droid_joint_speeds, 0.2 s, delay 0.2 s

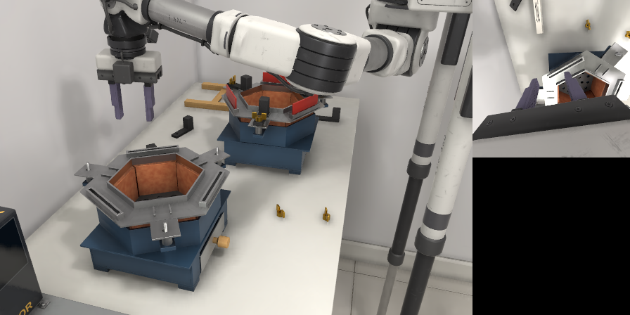R joints -75 99 80 89 81 98 64, 724 269 1016, 3 0 -100, -98 -18 -3, 51. Torso joints 628. Base. Camera 306 975 1369, 25 -83 -50, -96 -28 0

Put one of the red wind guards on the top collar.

[0.10, 0.09, -0.03, 0.68, -0.13, -0.14, -1.28, 0.80, 0.000, 0.000, 0.000, 0.00]
